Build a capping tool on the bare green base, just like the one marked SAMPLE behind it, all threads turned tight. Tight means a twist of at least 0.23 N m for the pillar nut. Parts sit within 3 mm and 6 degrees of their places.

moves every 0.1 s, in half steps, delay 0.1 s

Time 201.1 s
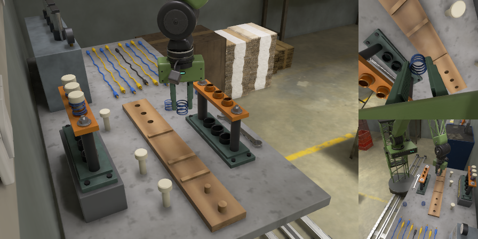C532 R498615444499600500400499491030e565458433

R587450517
R586456519
R583466516
R567486513
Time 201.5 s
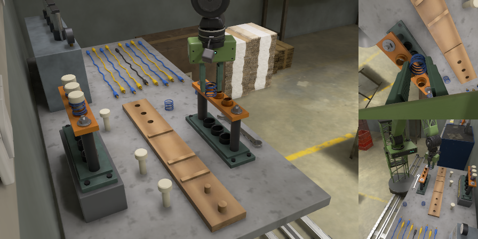C532 R519603448499600500400499491030e582446435

R549504509
R526518505
R511520502
R501514501
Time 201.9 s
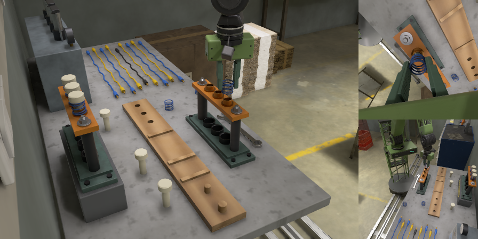C532 R528604450500600500400500491030e588442436

hold
hold
hold
hold
R500504500
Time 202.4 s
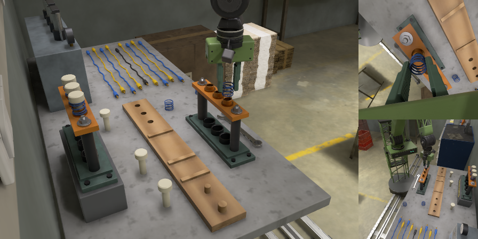C532 R528605450500600500400500491030e587443436

R499506499
R499508499
R500510500
R500512500
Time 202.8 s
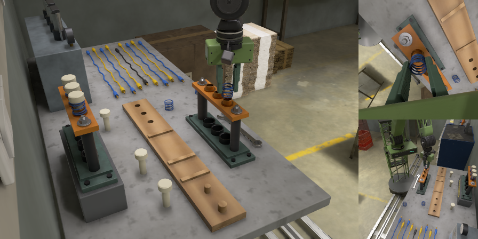C532 R528607450500600500400500491030e586444436

R500512500
R500512500
R500512500
R500512500
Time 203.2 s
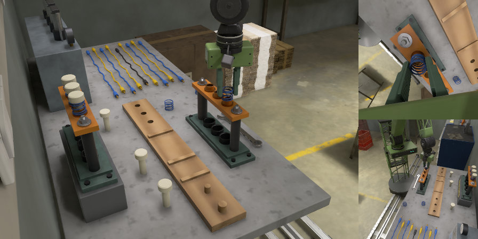C532 R528609450500600500400500491030e584445437

R501510501
R501510501
R500508500
hold
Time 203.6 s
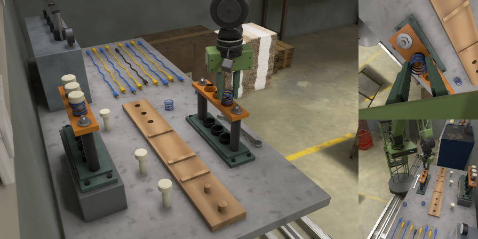C532 R528612450500600500400500491030e582446437

hold
R500502500500500500510
R500502500500500500509
hold
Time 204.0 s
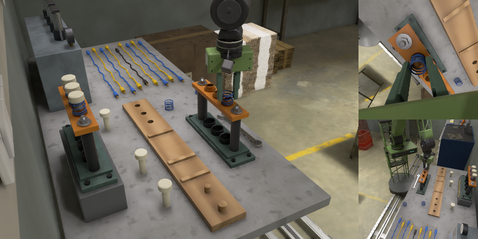C532 R528612450500600500400500491035e581447437

hold
R500492500
R500474500
R496460504500500500507
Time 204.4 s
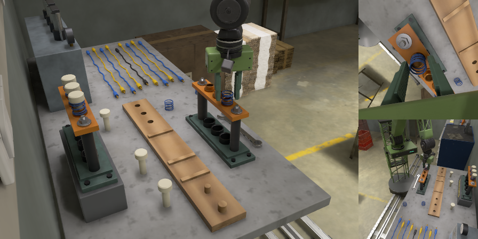C532 R528611450500600500400500491039e582446437

R487456518
R472464537
R455476561
R441492579
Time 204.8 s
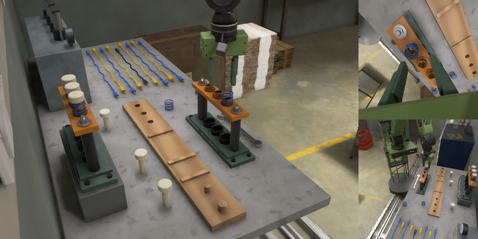C532 R524602455500600500400500491046e587443438

R436506588
R436512588
R437512586
R436516588
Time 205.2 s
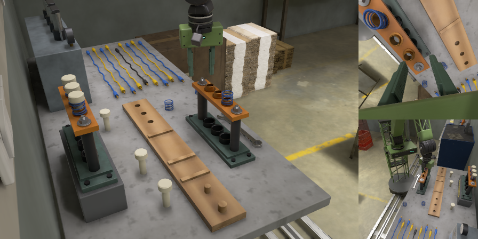C532 R510603474500600500400500491046e580449448

R436518588
R437524586
R440536583
R445552575
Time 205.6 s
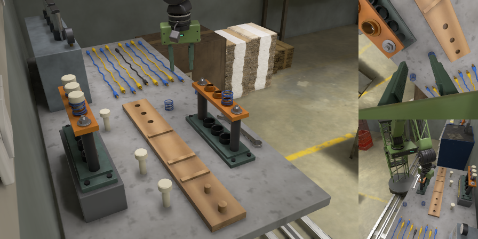C532 R497608492501600500400501491046e571459460

R452570564
R463584550
R475594534
R485592522
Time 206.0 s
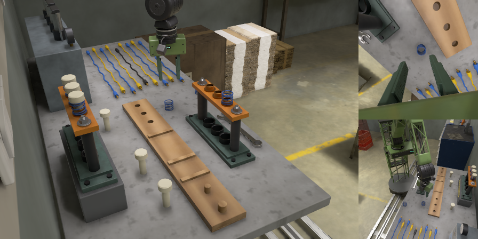C532 R487623505501600500400501491046e559473470

R493582510
R497564503
R500544500
R501528499
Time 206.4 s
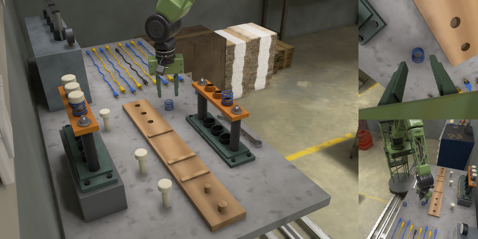C532 R485638507500600500400500491046e551485476

R500512500
hold
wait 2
R501502499
R501506499
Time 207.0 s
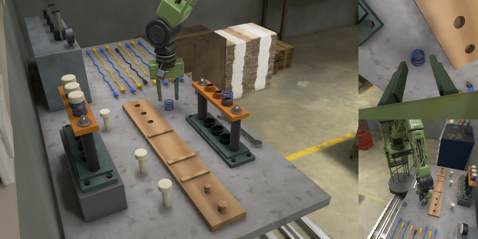C532 R485642507500600500400500491046e549487476

R500510500
R500512500
R500512500
R500512500
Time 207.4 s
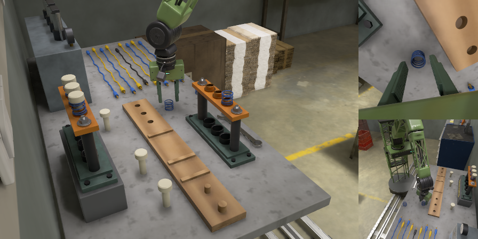C532 R486644507500600500400500491046e548488477

R500512500
R500512500
R500512500
R500512500
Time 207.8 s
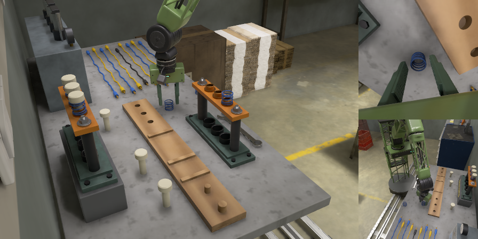C532 R486646507500600500400500491046e547490477

R500510500
R500510500500500500476
hold
R500504500
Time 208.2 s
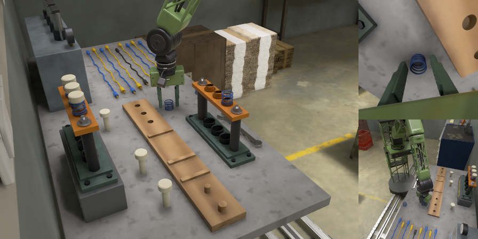C532 R486648507500600500400500491046e546491478

hold
hold
hold
hold
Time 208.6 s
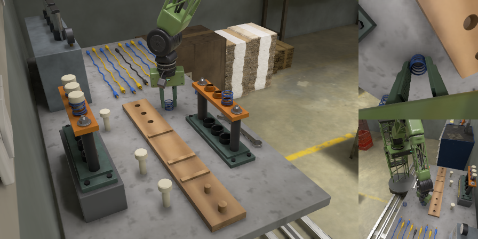C532 R486649507500600500400500491030e546492478

R500500500500500500490
hold
R500486500
R500466500
R503438497
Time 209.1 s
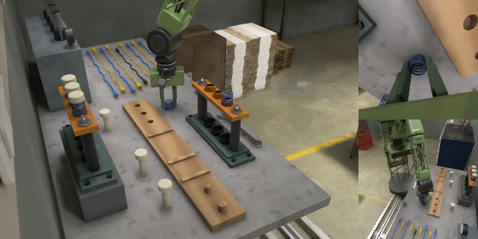C532 R486648507500600500400500491030e547491478

R504416496
R509404487
R515402481
R524408471
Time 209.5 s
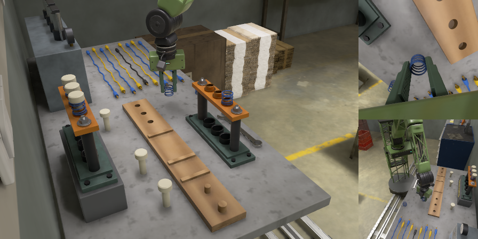C532 R486634506500600500400500491030e554480473

R531412460
R540422447
R547432440
R552442434
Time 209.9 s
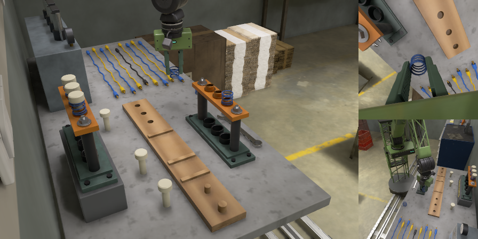C532 R493613498500600500400500491030e566465465

R555450431
R556456427
R558460425
R559466424
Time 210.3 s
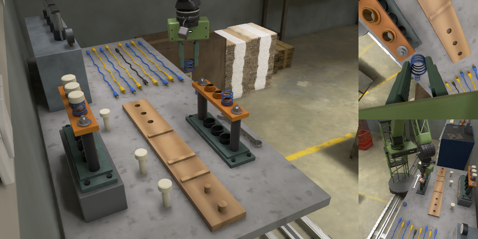C532 R504603485500600500400500491030e578452454

R560472422
R556490430
R550510437
R534532457
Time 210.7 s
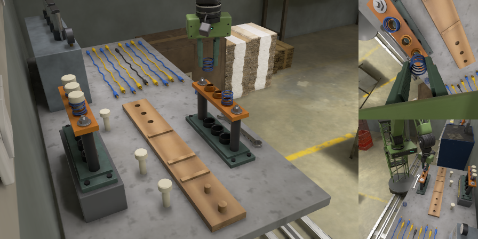C532 R518596467500600501400500491030e588443444

R519544474
R507542490
R503530497
R501516501
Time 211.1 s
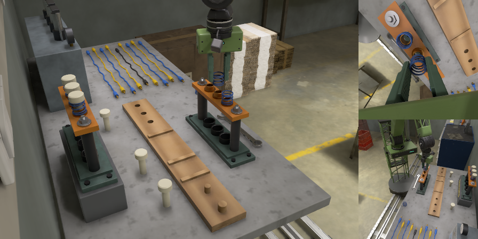C532 R523603460500600500400500491030e585445442

hold
hold
hold
hold
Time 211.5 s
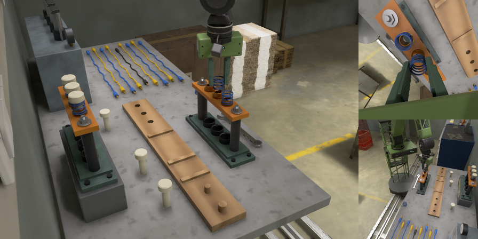C532 R523606460500600500400500491030e584446442

hold
R500502500
R500506500
R500508500
R500510500
R500510500
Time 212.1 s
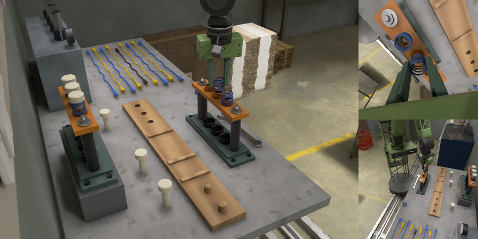C532 R523607460500600500400500491030e583446443

R500512500
R500512500
R500512500
R500512500
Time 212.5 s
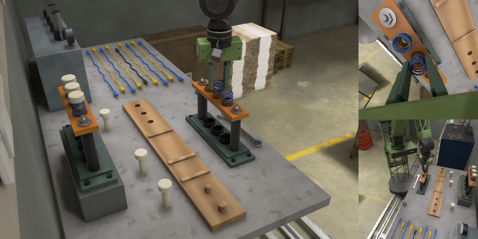C532 R523609460500600500400500491030e581448443

R500512500
R500510500
hold
hold
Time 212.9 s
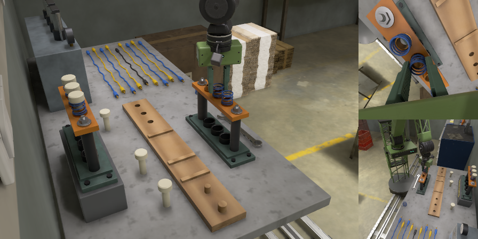C532 R523612460500600500400500491030e579449444

hold
R500500500500500500510
R500500500500500500509
hold
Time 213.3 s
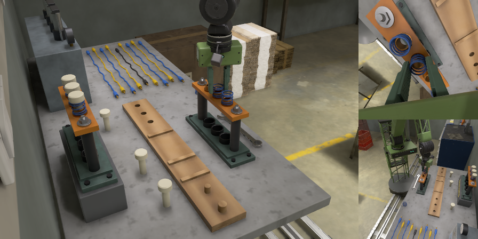C532 R523612460500600500400500491035e579449444

hold
R500494500
R500478500
R502460504500500500507
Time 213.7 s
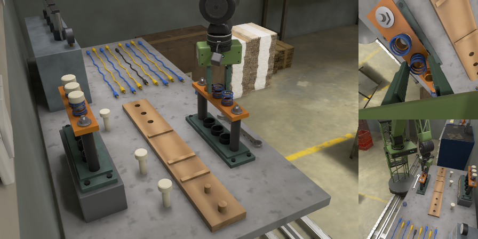C532 R523612460500600500400500491039e580449444

R499448516
R496452534
R491470563
R488494587
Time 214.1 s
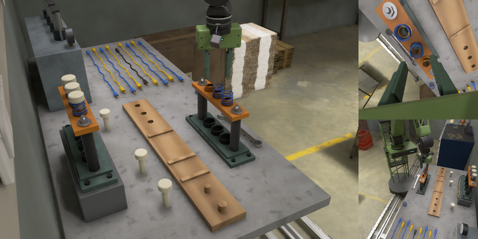C532 R523601466500600500400500491046e587444444

R486514601
R488526602
R488532602
R486536601
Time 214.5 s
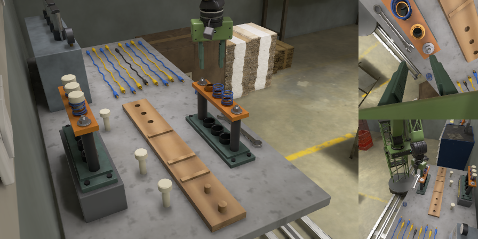C532 R520604487500600500400500491046e585448456

R486536601
R488536602
R489538601
R487544597
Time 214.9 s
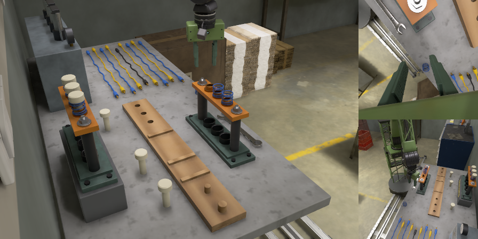C532 R517611506501600500400500491046e579457471

R487552594
R490564585
R492574568
R494578551
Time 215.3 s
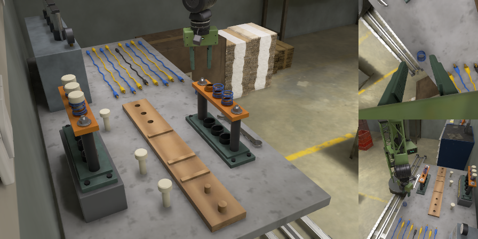C532 R514624528500600500400500491046e573468486

R496574531
R496562516
R499546504
R501528501
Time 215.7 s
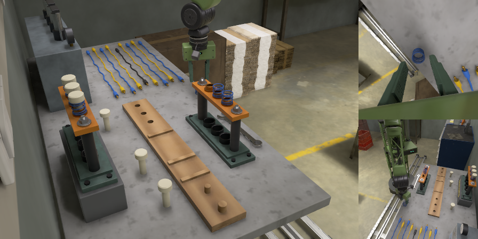C532 R513639534500600500400500491046e567480495

R501512501
R500502500
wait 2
R500502500
R500506500
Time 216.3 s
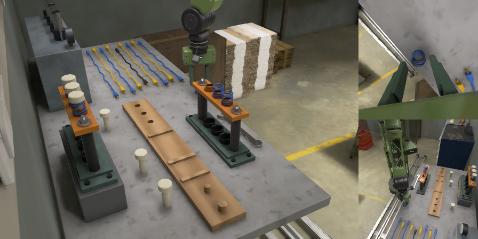C532 R513642534500600500400500491046e565482496

R500510500
R500512500
R500512500
R500512500
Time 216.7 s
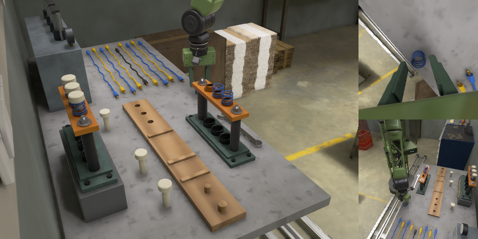C532 R513643534500600500400500491046e564484497

R500512500
R500512500
R500512500
R500510500
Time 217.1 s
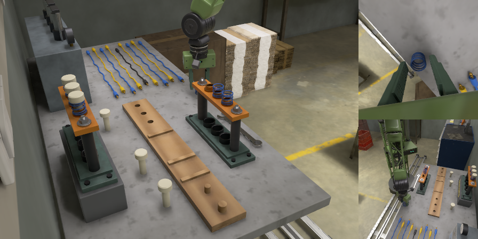C532 R513646534500600500400500491046e563485497

R500510500
R500510500500500500476
R499508501
R499504501
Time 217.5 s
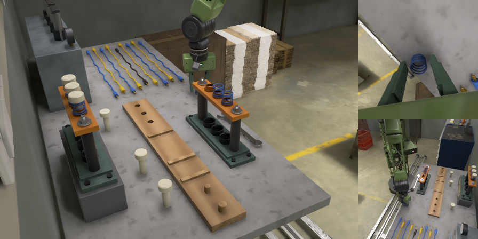C532 R513648534500600500400500491044e562487498

R500502500
hold
hold
hold
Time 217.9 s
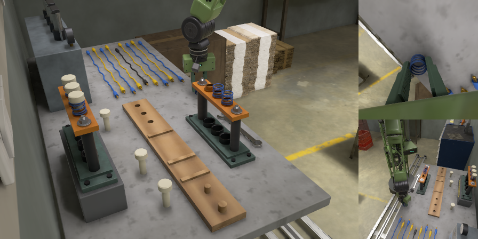C532 R513649535500600500400500491030e562487498

R500502500500500500490
hold
hold
R500482500
R500460497
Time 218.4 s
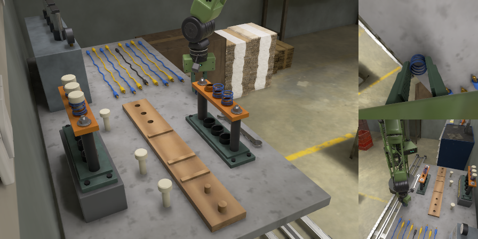C532 R513649535500600500400500491029e562487498

R502432489
R502416477
R502408459
R503412443
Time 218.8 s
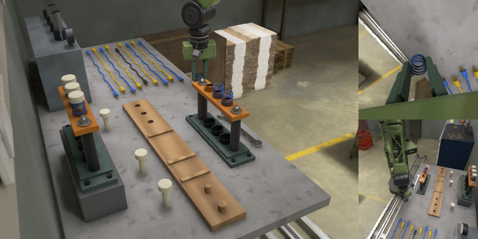C532 R514633531500600500400500491029e567478493

R504422428
R505430421
R506438413
R507446409
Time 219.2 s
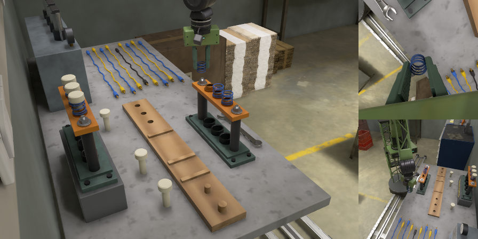C532 R515617515500600501400500491029e575464479

R507448406
R506450405
R507452406
R506456405
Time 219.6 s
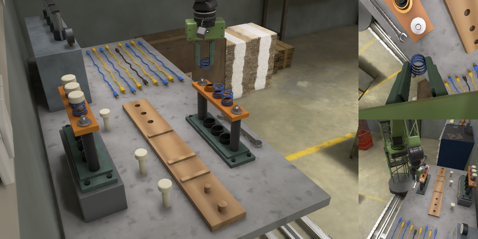C532 R516607498500600501400500491029e581454464

R506464405
R506478411
R504502433
R504526455
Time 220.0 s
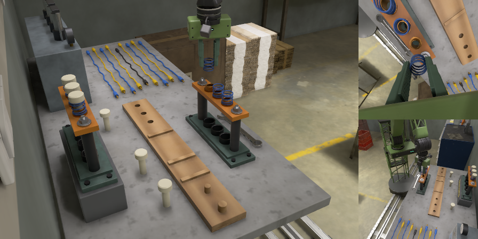C532 R518599477500600501400500491029e586446450

R500534479
R501528493
R500514500
hold
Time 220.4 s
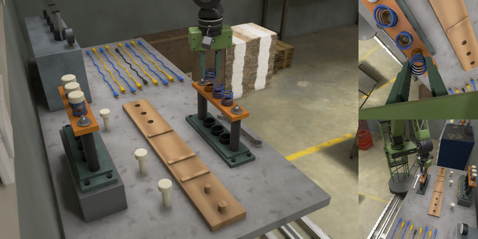C532 R518606471500600500400500491029e582448449

hold
R500500500
hold
R501504499
R501506499
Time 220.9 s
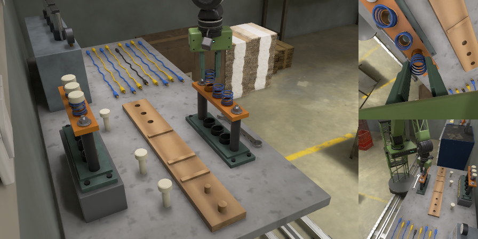C532 R518606471500600500400500491029e582448449

R500508500
R500510500
R500512500
R500512500
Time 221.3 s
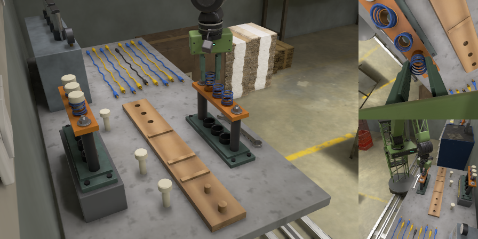C532 R518608471500600500400500491029e581449449

R500510500
R500510500
R500512500
R500512500
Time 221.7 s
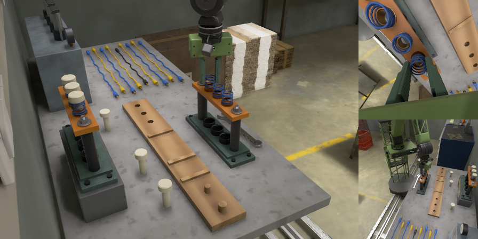C532 R518610471500600500400500491029e579450450

R500512500
hold
hold
R500502500500500500510
